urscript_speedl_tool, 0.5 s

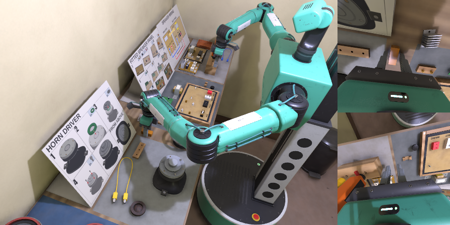R 389 821 1381, 0 100 0, -32 0 -95, 19. L 9 931 878, -1 100 0, 32 0 95, 35. Base. Camera 950, 8 67 74, 99 -12 0

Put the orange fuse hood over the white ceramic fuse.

speedl(in_tool([0.000, 0.000, 0.000, 0.00, 0.00, 0.00]), a=5) # right
rq_move(211) # right
speedl(in_tool([0.000, 0.000, -0.010, 0.00, 0.00, 0.00]), a=5) # left
rq_move(227) # left
set_base([0.000, 0.000, 0.000])
